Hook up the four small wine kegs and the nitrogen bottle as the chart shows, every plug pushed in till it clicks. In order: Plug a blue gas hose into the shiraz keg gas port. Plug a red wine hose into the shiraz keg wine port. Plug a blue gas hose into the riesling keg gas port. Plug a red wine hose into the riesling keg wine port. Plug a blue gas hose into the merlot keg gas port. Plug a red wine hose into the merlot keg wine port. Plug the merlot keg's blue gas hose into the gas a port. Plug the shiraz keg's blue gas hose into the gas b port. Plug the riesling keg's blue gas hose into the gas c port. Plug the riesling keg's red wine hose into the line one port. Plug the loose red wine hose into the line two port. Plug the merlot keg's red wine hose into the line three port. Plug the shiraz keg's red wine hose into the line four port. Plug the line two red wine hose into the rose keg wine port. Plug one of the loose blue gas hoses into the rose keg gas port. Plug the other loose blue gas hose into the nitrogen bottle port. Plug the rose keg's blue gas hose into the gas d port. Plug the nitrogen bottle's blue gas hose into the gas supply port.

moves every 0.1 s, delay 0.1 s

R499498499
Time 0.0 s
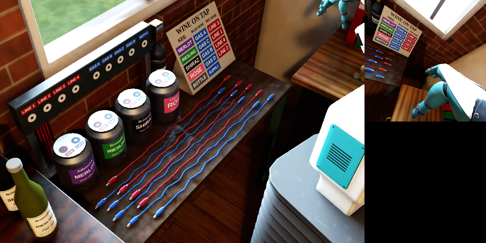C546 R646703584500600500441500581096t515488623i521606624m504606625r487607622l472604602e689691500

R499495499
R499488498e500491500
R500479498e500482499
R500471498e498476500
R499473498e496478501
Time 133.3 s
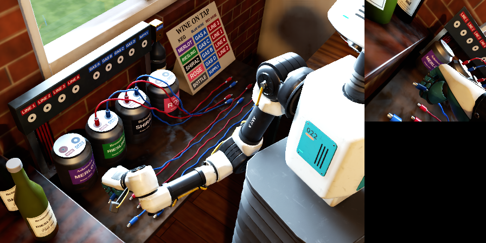C546 R446765433493597524416481551009t515534624i522559627m504558626r487553623l473553610e544731441

R489477514519494500500
R488478514519494500500
R488478514519494500500
R488478515519494499500
R487477515518494499500
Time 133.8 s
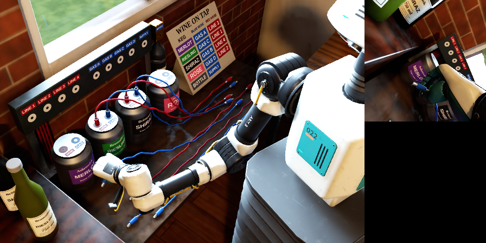C546 R440756441490586550412469536009t515534624i522559627m504558626r487552622l473553610e540729441

R486476514518494499500
R486476514519494498500
R485477514519494497500
R484477514519494497500
R483477514519494497500
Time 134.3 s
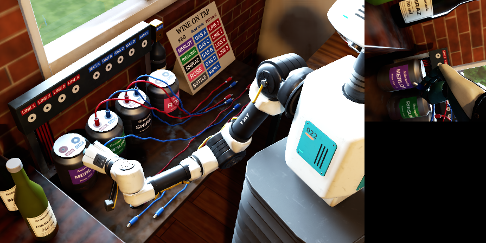C546 R432744449486566574408464515009t515534624i522559627m503558626r487552622l473553610e534727443

R484478513518494497500
R482479514518494496500
R482481515518494495500
R481483516518494494500
R482486517518494494500
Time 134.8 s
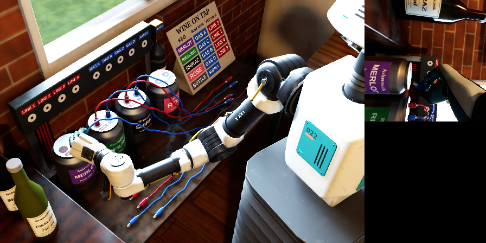C546 R422733458482539590404472493009t515534624i522559627m503558626r487551622l473553610e527724447

R483490517518494494500
R485496517518495493500
R487500515517495493500
R490505514517494493500
R493508510515494493500
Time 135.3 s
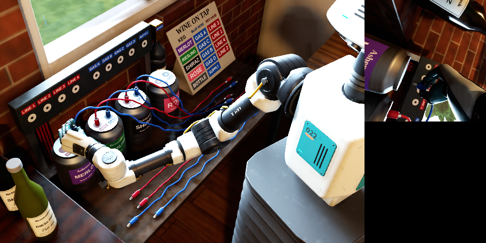C546 R415732466477515596403486479009t515534624i522559627m504558626r487551622l473553610e524721452

R497510506512495494500
R499506502507497496500
R501503500
R501499500t502522492i498484494m501493497l500499500
hold
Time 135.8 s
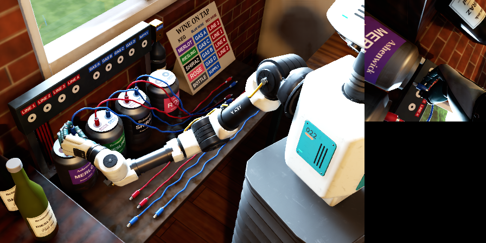C546 R413735468473505596404495473009t515534624i521559627m504558626r487551622l473553610e524721453

hold
Rt502521492
hold
hold
R501497499
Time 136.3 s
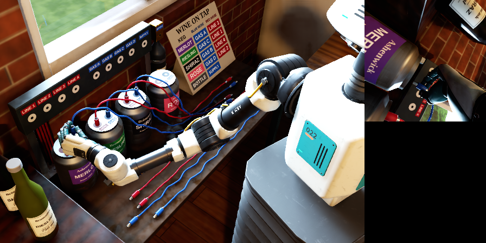C546 R413735468473506596404495473009t515534624i521559627m504558626r487550622l473552610e524721453

R501497499501500500500
hold
hold
hold
R501503498500500496500
R500507497500500492500
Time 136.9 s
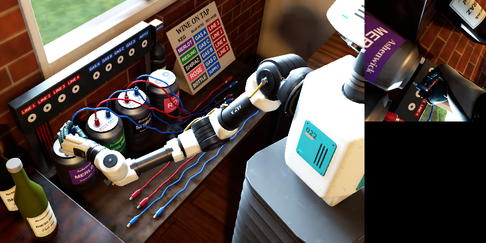C546 R413734468473505596404495473009t515534624i521559627m504558626r487550622l473552610e524721453

R500509497
R501507499500500497500
R501506500
R501505500t502524491i499483494
R501504499t502521492i500484494
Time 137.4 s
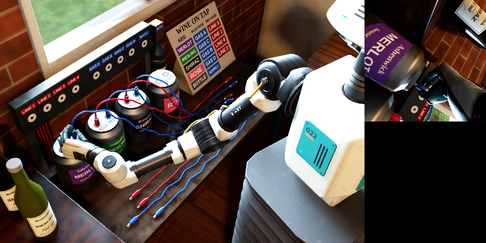C546 R413739467474507596404502474009t515534624i521559627m504558626r487550622l473552610e523721451

R501503499
R501503499
Rt502524491i498483494
Rt502526489i497482493m500492496
Rt503529488i497480492
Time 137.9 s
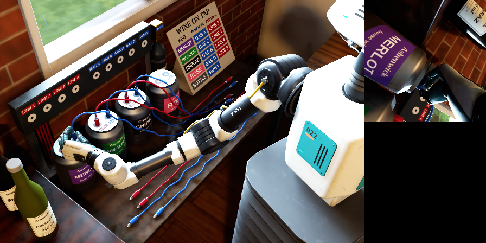C546 R413740467474507596404502473009t515535624i522559627m504558626r487551622l473552610e523721450

Rm501491496
R502501499499500500500t504533485i499477491m501490496
R502504499499500502500t505538481i500474489m501488495
R502507499499500503500t505539480r501499500
R501510499499500504500i501473488m502487494r501498500l500499500
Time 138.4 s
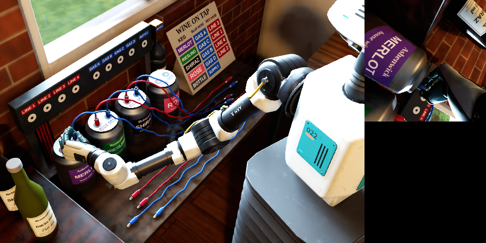C546 R414742467473507596404499473008t514536624i519560627m502558626r487551622l473552610e523721450

R502510499499500504500t506539480i500472488
R502511499498500504500
R503512499498500502500t507540479r501492496l500499500
hold
hold
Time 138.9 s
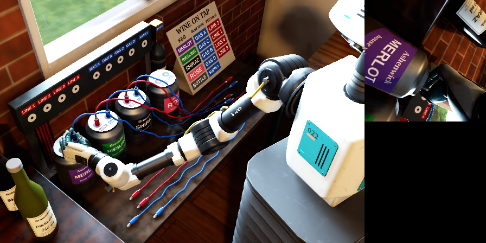C546 R413743467473505596404492473008t513536624i520559627m503559627r487551623l472551610e523721450

hold
R501508500
R502509500498500497500
hold
hold
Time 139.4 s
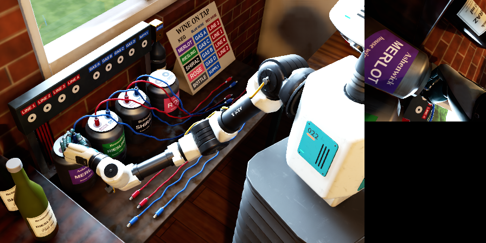C546 R414743467473506596404493473008t513535624i520559627m503559627r487550622l472551610e523721450

hold
hold
hold
R501502499499500499500t507540480i499475489m502486493r502494497
R501497499t505530487i499480492m501491495r501499498l499503500
